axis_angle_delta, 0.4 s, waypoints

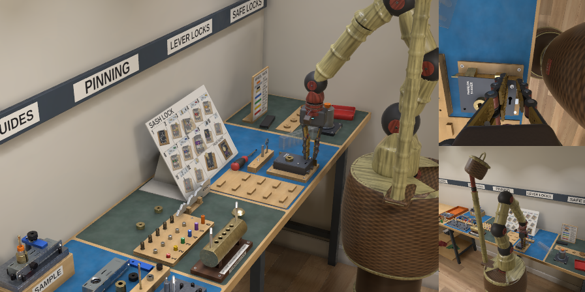R 341 9 67, 0 1 -100, -99 -12 0, 17. Base. Camera -401 2091 1137, 43 -79 -43, -88 -48 0

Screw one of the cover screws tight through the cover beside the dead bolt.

position: 0.5 0.3 0.0; rotation: 0.00 -0.01 1.00 56.7
base: 0.0 0.0 0.0
